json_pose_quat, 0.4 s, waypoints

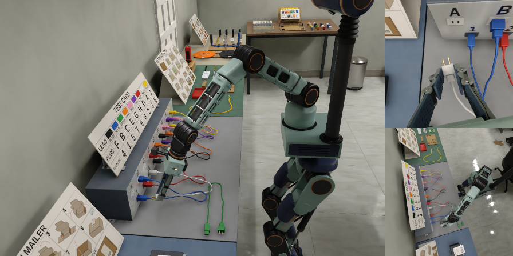R 589 394 118, 40 12 -91, 28 -96 -1, 26. Base. Camera 260 1380 968, 16 -86 -48, -99 -15 -7
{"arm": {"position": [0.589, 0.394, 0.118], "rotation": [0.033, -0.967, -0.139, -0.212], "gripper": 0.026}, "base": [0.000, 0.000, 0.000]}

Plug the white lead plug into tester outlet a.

{"arm": {"position": [0.651, 0.385, 0.125], "rotation": [-0.001, -0.976, 0.002, -0.216], "gripper": 0.000}}
